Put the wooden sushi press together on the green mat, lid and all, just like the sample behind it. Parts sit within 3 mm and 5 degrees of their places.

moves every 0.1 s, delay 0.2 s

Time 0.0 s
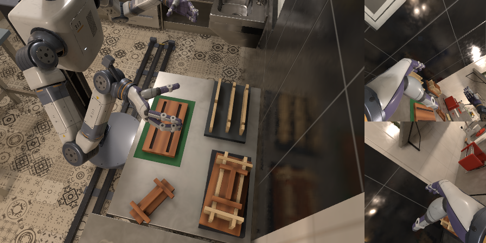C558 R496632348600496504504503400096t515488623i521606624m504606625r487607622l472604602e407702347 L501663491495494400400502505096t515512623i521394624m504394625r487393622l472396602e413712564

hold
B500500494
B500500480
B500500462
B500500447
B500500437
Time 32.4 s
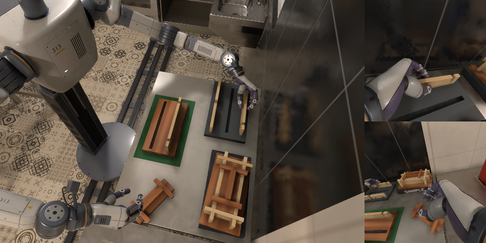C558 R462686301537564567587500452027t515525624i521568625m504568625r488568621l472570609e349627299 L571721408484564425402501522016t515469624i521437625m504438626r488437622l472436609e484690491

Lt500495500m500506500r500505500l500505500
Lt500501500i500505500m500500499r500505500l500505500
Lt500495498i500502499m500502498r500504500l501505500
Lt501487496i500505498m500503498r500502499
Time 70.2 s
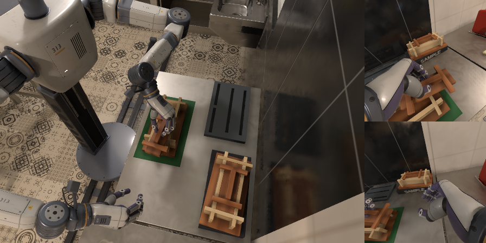C558 R462686301537564567587500452027t515525624i521568625m504568625r488568621l472570609e349627299 L480697366487591460408504539013t516468624i521440625m504440625r487441622l472443609e496660473

L505515539500494500500e496505536
L503520521
L501518506500499500500
L500510500
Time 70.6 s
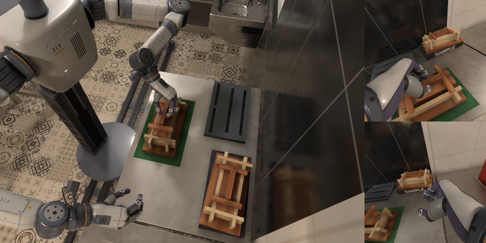C558 R462686301537564567587500452027t515525624i521568625m504568625r488568621l472570609e349627299 L483700386492591459404504529013t515468624i521440625m504440625r487441622l472442609e496660490

hold
L500500500501500500500
hold
hold
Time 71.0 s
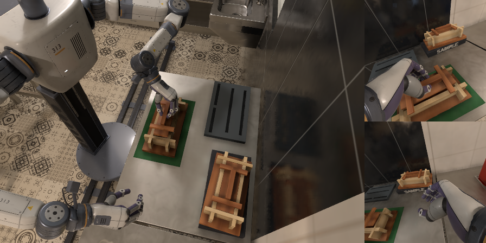C558 R462686301537564567587500452027t515525624i521568625m504568625r488568621l472570609e349627299 L483704388492591458404504528013t515468624i521440625m504440625r487441622l472442609e495663492

L500500500
L500502501500500501500
L500504502500501502500
L500506502500501502500
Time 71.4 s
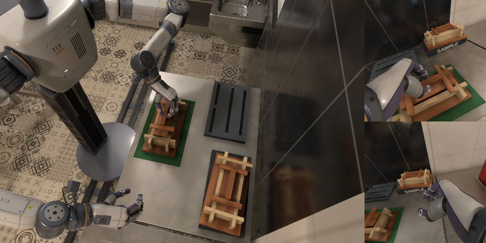C558 R462686301537564567587500452027t515525624i521568625m504568625r488568621l472570609e349627299 L483705388492591459404504528013t515468624i521440625m504440625r487441622l472442609e495663492

L500506501
L500506500
L500505500
L500505500
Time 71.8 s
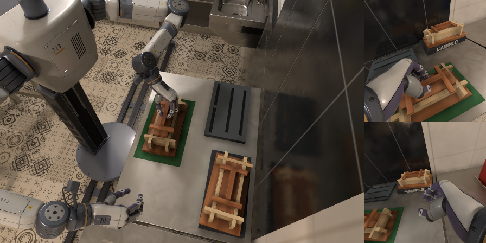C558 R462686301537564567587500452027t515525624i521568625m504568625r488568621l472570609e349627299 L483707388490591459404502529013t515468624i521440625m504440625r487441622l472442609e495664493

L500505500
L500506500
L500506500
L500504500t498485495m501504498
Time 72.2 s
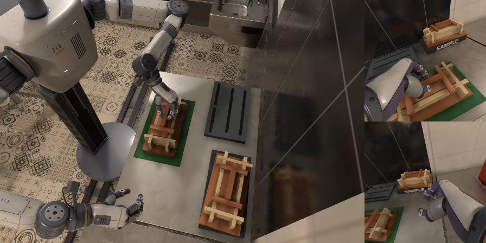C558 R462686301537564567587500452027t515525624i521568625m504568625r488568621l472570609e349627299 L483709388490591459404502529013t515468624i521440625m504440625r487441622l472442609e494665493

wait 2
Lt499489497i499507498m500503499r500502500
L500500500t500497499i500502499m500501500r500501500
Lt500501500i500499500m500499500r500499500l500499500
L500498500t500503500i500496500m500496500r500496500l500496500
L499491500t500505500i500494500m500494500r500493500l500493500
L500482501t500509500i500490500m500491500r500488500l500486500
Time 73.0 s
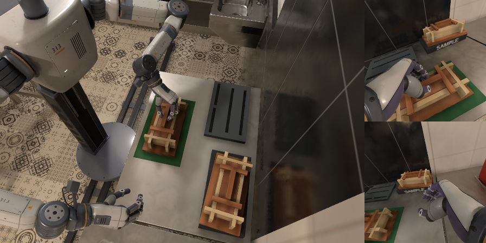C558 R462686301537564567587500452027t515525624i521568625m504568625r488568621l472570609e349627299 L483710388490591459404502529015t515469624i521439625m504440625r487441622l472442609e494666493

L501470504t500506500i500493500l499488500e504481503
L503462510t500504500m500495500l500491500e503475508
L505458521t500513500i500487500m500486501r500486500l500485500e500474522
L507461533t500518500i500482500m500482501r500483500l501484500e495476538
